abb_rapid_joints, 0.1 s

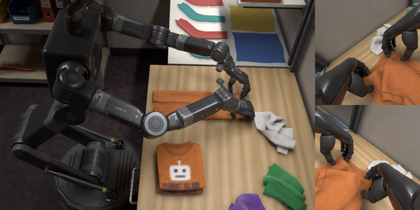R joints 69 13 -58 51 53 -51 20, 697 -58 818, 0 21 -98, 97 26 6, 31, tips 15 23 124, 21 70 125, 4 68 125, -12 68 122, -28 69 109. L joints 66 11 -49 51 48 -55 16, 698 68 819, 0 -21 -98, -97 25 -5, 29, tips 15 -23 125, 21 -66 126, 4 -68 125, -12 -69 121, -28 -71 109. Torso joints 248. Base. Camera 388 -1111 2009, -3 68 -74, 100 5 0
T_ROB_R: MoveAbsJ [69.5,12.9,-58.4,51.4,53.4,-51.2,20.0], vmax, fine, tool0;
T_ROB_R: g_MoveTo 31.4;
T_ROB_R: Set_thumb [14.9,22.5,124.1];
T_ROB_R: Set_index [21.2,69.6,125.1];
T_ROB_R: Set_middle [3.8,68.3,125.3];
T_ROB_R: Set_ring [-12.5,68.4,121.8];
T_ROB_R: Set_little [-28.0,68.8,109.0];
T_ROB_L: MoveAbsJ [66.3,11.3,-48.7,51.2,47.9,-54.6,15.8], vmax, fine, tool0;
T_ROB_L: g_MoveTo 29.0;
T_ROB_L: Set_thumb [14.8,-23.4,124.7];
T_ROB_L: Set_index [21.1,-66.4,125.8];
T_ROB_L: Set_middle [3.9,-68.5,125.4];
T_ROB_L: Set_ring [-12.1,-69.3,121.4];
T_ROB_L: Set_little [-27.7,-71.1,109.4];
Set_torso [248.1];
Set_base [0.0,0.0,0.0];

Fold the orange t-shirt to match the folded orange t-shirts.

T_ROB_R: MoveAbsJ [68.9,13.3,-58.5,52.3,53.0,-50.9,20.5], vmax, fine, tool0;
T_ROB_R: g_MoveTo 23.8;
T_ROB_R: Set_thumb [15.0,25.7,124.1];
T_ROB_R: Set_index [21.2,65.6,125.1];
T_ROB_R: Set_middle [3.8,63.3,125.3];
T_ROB_R: Set_ring [-12.5,63.4,121.8];
T_ROB_R: Set_little [-27.0,63.8,109.0];
T_ROB_L: MoveAbsJ [65.6,11.7,-48.8,52.0,47.5,-54.2,16.1], vmax, fine, tool0;
T_ROB_L: g_MoveTo 19.6;
T_ROB_L: Set_thumb [14.8,-28.4,124.7];
T_ROB_L: Set_index [21.1,-60.4,125.8];
T_ROB_L: Set_middle [3.9,-63.5,125.4];
T_ROB_L: Set_ring [-12.1,-65.3,121.4];
T_ROB_L: Set_little [-27.7,-66.1,109.4];
Set_base [0.0,-0.1,0.0];
